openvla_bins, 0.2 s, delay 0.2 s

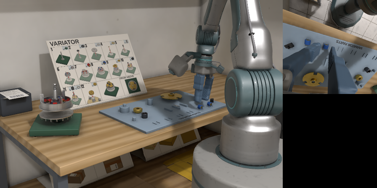R 226 20 1372, -9 97 21, -74 7 -67, 28. Base. Camera 460, 1 -96 -28

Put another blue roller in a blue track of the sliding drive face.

128 134 131 128 128 128 79 128 128 128
